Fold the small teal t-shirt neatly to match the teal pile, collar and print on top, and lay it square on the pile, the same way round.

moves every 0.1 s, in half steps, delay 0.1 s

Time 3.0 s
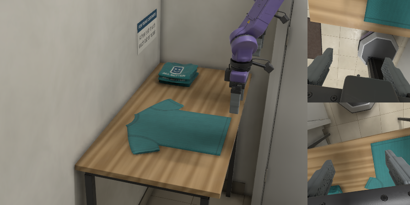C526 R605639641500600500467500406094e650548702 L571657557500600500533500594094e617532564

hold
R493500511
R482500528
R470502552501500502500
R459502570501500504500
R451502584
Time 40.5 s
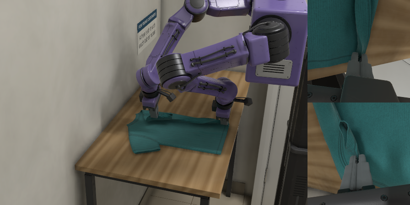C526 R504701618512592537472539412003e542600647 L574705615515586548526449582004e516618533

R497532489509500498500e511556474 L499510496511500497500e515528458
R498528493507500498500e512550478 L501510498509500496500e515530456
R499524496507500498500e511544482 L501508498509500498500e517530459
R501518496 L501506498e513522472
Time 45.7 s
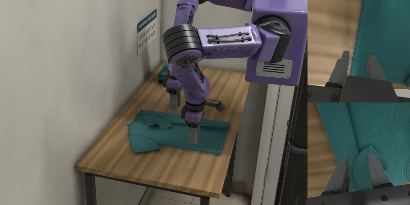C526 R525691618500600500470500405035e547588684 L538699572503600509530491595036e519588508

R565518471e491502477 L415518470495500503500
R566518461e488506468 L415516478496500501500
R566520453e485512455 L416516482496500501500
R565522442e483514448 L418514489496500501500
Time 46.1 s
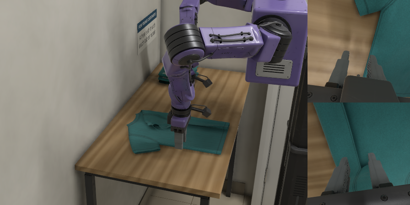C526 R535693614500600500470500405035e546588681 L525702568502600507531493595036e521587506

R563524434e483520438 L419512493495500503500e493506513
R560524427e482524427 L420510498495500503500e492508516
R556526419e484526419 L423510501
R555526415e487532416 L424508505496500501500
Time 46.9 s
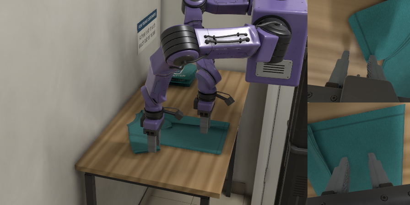C526 R552701591501600500469501405035e542596659 L502705568501600502531497595036e518589511

R539524413e510568437 L444506518
R536522416e514580452 L448504517498500501500
R533520422e518580455 L454502519
R526516439e517566465 L465502516
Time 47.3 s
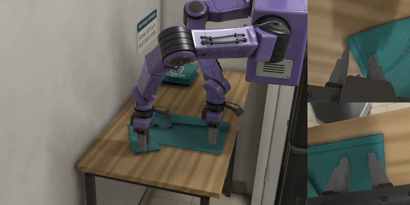C526 R558705578501600501470501405035e543604648 L493706571500600501530499595036e516591516

R517508459e512542476
Re506522491 L488500505499500502500
hold
hold
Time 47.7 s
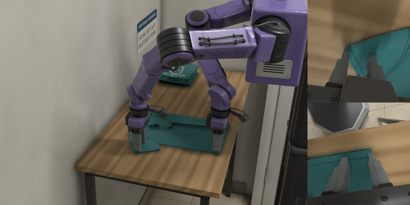C526 R561706571501600500470501405035e545613644 L489706572500600500531500595036e515593518

hold
hold
R500506500e503514503 L500506500
R500514500e505522505 L500512500
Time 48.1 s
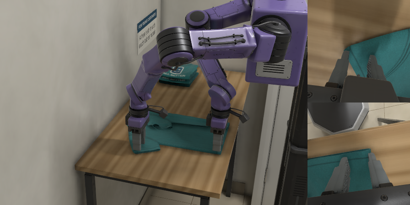C526 R561706571501600500470500405035e545613644 L489706573500600500531500595036e515593518

R499520502e508532508 L500518500
R499520502e508532508 L499520502
R499514502e507524506
Re503514503 L498508499
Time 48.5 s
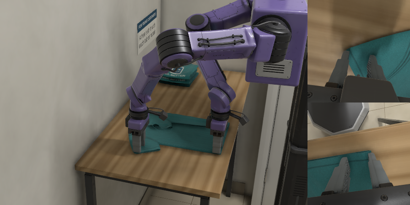C526 R561709571501600500470500405035e546617645 L489709573500600500531500595036e515594519

hold
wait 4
R500502500 L500502500
R500504500 L500504500
R500506500 L502506501
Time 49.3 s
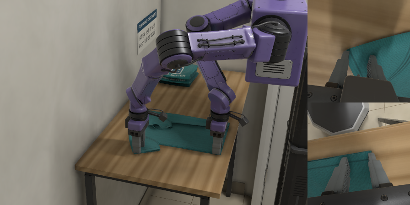C526 R561710571501600500470500405035e546618646 L489710573500600500531500595036e515595520

L502506501
R500506500 L500506500
hold
hold
hold
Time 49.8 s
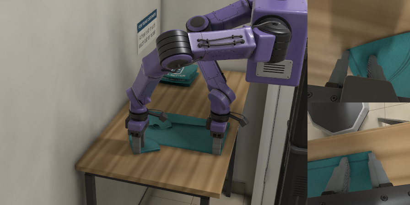C526 R561710571501600500470500405035e546619645 L489710573500600500530500595036e515595520

R500504500
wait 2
R499504502500500500496 L502504501500500500495
R501504502 L501504502
R501504504500500500495 L503506505500500500496
R502504507 L502504507
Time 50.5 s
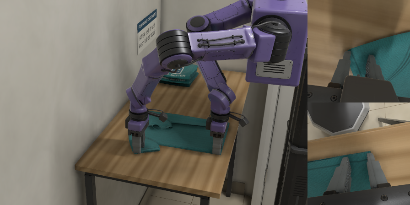C526 R561710571501600500470501405031e546619645 L489710573500600500530500595031e515595520

R502504507500500500496 L502504507500500500496
R502504509 L502506509
R502504509500500500497 L502506507501500498496
L504504509
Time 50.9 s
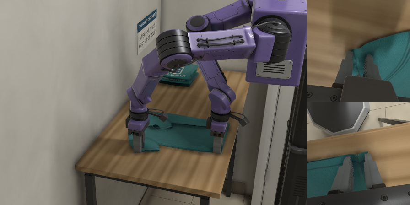C526 R561710572501600500470501405023e546618646 L489710573499600500530500595023e515595521

R500506508500500500495 L504504507501500498496
R500506508 L504506509
R502504509500500500497 L502506507500500500496
R502504509 L502506507
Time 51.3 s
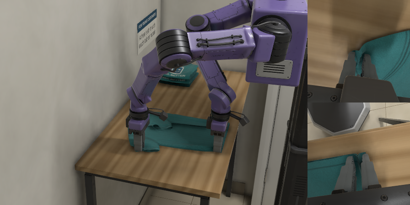C526 R561710573501600500470501405015e546618647 L490710574500600500530500595016e515595522

R502504509500500500497 L502506507500500500497
R502506509 L504506507
R500506508500500500497 L504504507500500500497
R500504508 L504504507
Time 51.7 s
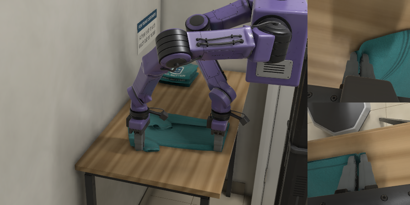C526 R562710574501600500470500405009e546618647 L490710575500600500530500595008e514595522

R500504506 L502506507
hold
hold
R499506504 L501504502501500498490
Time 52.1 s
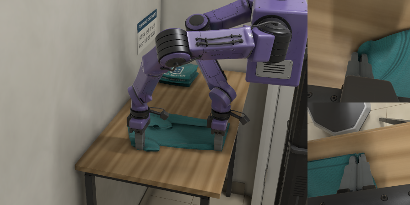C526 R562710575500600500470500405005e545617648 L490710576500600500530500595005e514595523

hold
L502506501
R499504504
hold
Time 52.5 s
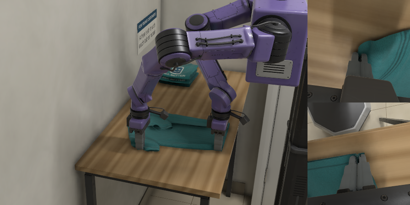C526 R562710575501600500470500405005e545617648 L490710576500600500530500595004e514595523

hold
hold
R499506502
hold
hold
R499504502
hold
hold
hold
R499506502
hold
hold
R499504502
hold
hold
hold
R499506502
hold
hold
R499504502
hold
hold
hold
R499506502
hold
hold
R499504502
hold
hold
R499506502
hold
hold
R499504502
hold
hold
hold
R499506502
hold
hold
R499504502
hold
hold
R499506502
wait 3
R499502502498500501500 L501498502499500502500
R499500502496500501500 L501490502498500501500
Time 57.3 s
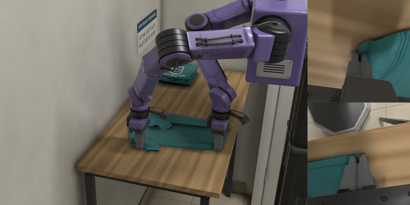C526 R562710575500600500470500405005e545617648 L490710576500600500530500595004e514595523

R499496504493500502500 L503482505495500503500
R501494504491500502500 L502474507493500502500
R501490504489500503500 L503470511491500502500
R503488505489500503500 L504466516491500502500
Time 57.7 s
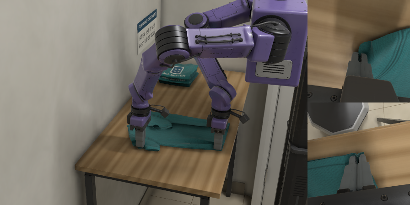C526 R562709575499600496470496405005e545617650 L490707577499600497530503595004e514592525

R501488504488500505500 L507464520491500502500
R503486505486500505500 L508462527491502504500
R502486507486500505500 L512462534489500503500e498478532
R502486509486502505500 L514462541489500503500e498478539
